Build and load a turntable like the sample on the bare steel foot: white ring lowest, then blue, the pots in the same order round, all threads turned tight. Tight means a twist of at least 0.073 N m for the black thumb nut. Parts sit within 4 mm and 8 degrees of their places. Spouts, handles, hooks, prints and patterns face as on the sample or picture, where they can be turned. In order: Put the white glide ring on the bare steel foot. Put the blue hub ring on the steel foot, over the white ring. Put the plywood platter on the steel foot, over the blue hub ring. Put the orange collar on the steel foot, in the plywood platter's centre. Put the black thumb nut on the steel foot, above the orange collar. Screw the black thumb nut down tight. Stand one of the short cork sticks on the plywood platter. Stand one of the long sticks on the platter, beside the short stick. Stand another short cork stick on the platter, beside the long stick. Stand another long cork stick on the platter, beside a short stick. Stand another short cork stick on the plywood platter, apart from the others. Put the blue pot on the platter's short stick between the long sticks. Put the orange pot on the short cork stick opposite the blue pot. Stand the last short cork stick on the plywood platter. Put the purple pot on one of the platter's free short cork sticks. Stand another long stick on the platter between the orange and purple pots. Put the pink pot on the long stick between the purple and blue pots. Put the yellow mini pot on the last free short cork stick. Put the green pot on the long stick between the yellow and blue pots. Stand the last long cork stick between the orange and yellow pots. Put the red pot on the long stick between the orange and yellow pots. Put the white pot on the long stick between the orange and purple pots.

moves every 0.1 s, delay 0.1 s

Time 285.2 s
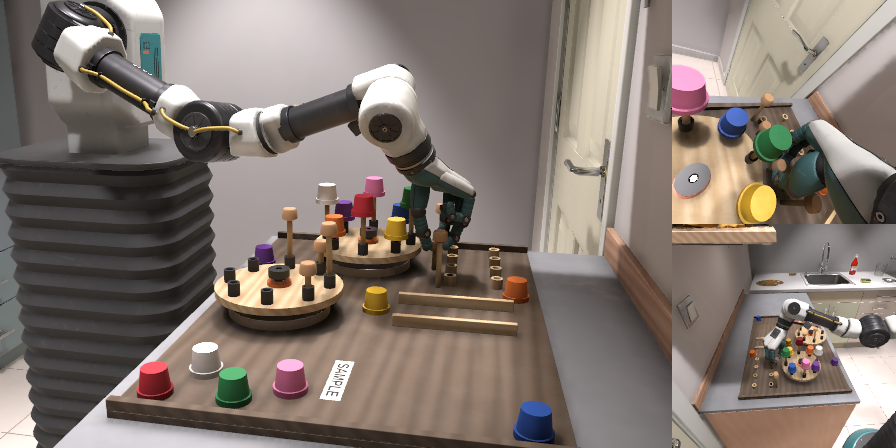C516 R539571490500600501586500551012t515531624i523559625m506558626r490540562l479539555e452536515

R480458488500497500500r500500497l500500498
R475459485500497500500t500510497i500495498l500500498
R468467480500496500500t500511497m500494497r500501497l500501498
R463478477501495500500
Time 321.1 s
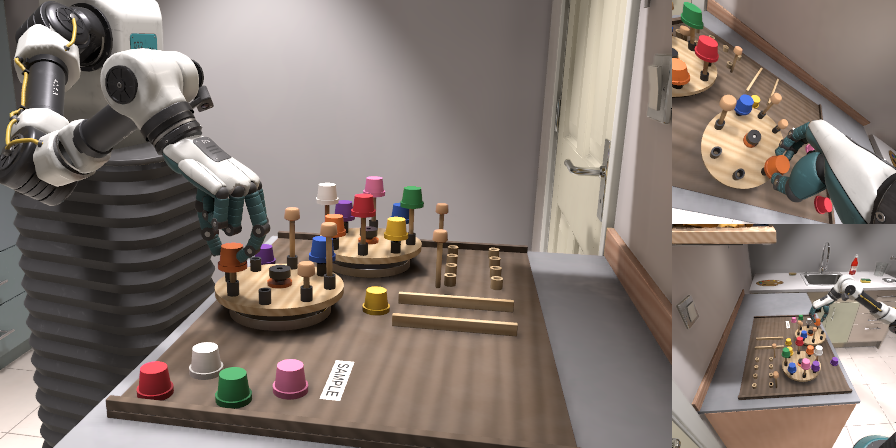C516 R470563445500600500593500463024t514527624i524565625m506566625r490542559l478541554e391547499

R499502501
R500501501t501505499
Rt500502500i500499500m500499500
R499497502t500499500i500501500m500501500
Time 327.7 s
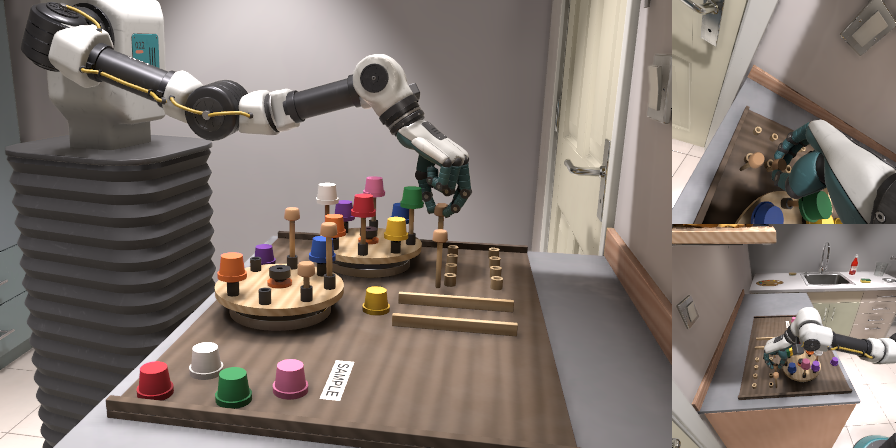C516 R544559507500600500590500456012t515532624i524559625m507559626r490541558l478541553e451529549

R489447495
R487449494500501500500r500501498l500501498
R484453492500502500500
R480457489500503500500
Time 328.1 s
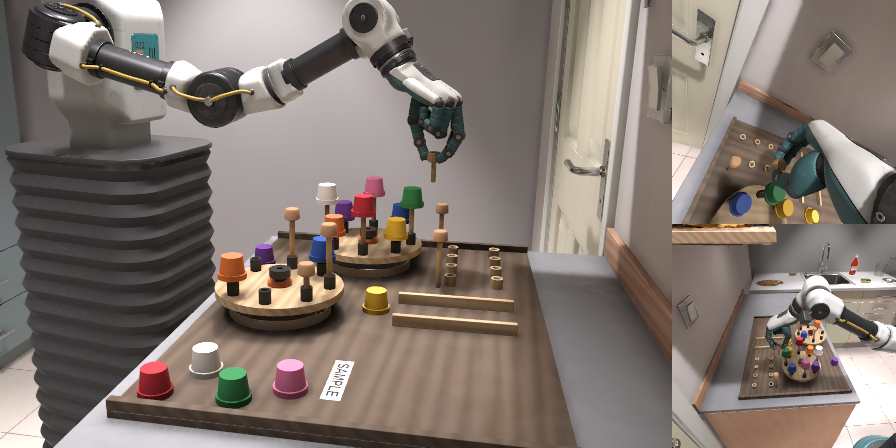C516 R538538504501600500589499454012t515532624i524559625m507559626r490542556l478542551e452524546

R473468485500503501500r499501499
R466479481500504501500
R461490478500505500500
R457495476500505500500
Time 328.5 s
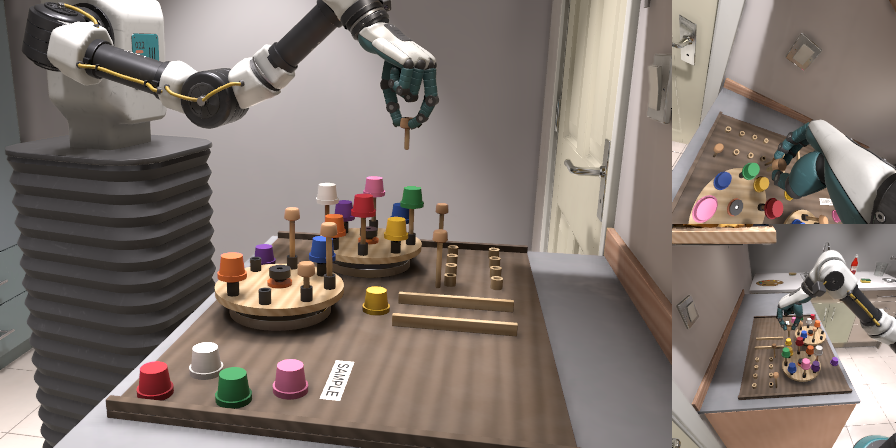C516 R524528495501600500586499449012t515532624i524559625m507559626r490543556l478542551e449527541

R455499474500505501500
R455499474500505501500
R456499475500505500500
R455500475500505500500
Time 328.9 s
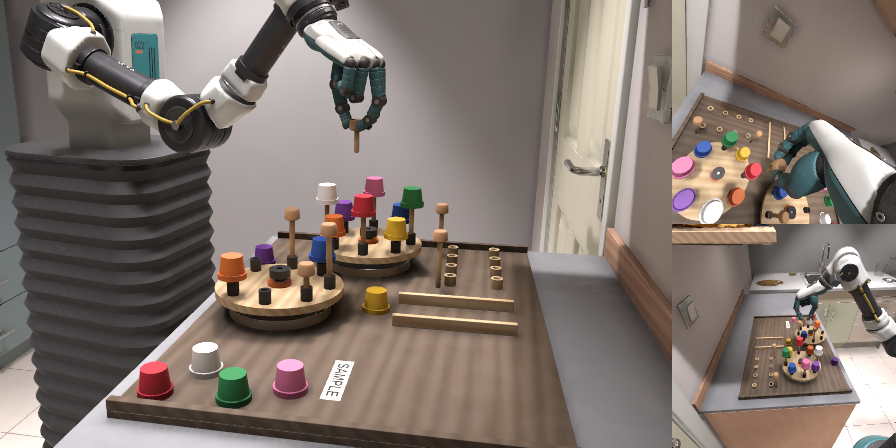C516 R505528483501600500582499442012t515532624i524559625m507559626r490543556l478542551e440536530

R455501475500505501500
R457503475500505501500
R462511478500505501500
R468521482500504500500
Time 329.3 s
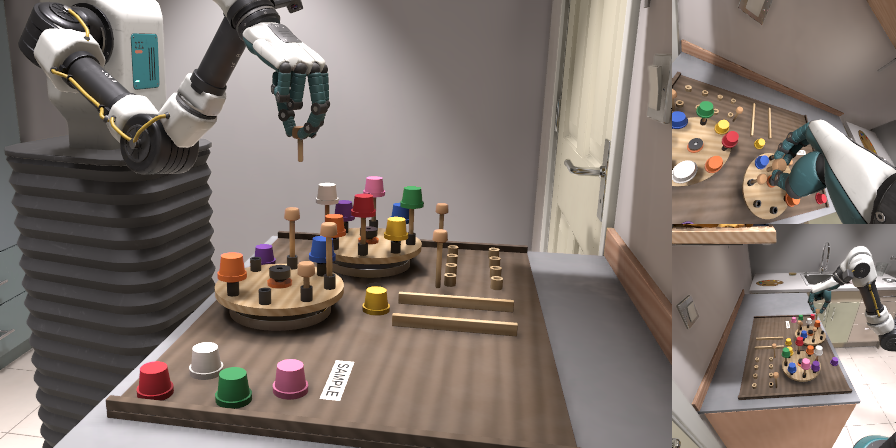C516 R486531472500600500577500436012t515532624i524559625m507559626r490543556l478542551e427544518

R475532487500503500500
R482540491
R488541495500501500500
R492538497
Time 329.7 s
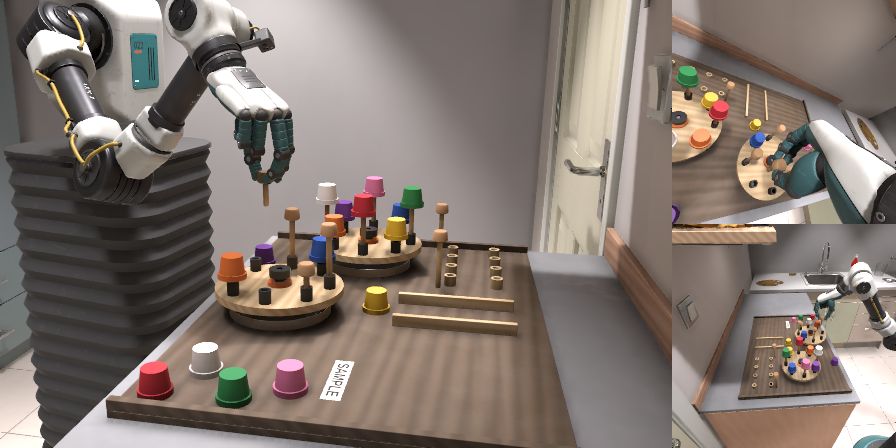C516 R477548467500600500575500434012t515532624i524559625m507559626r490543556l478542551e410554514

R496528499
R498518500
R499507501
hold
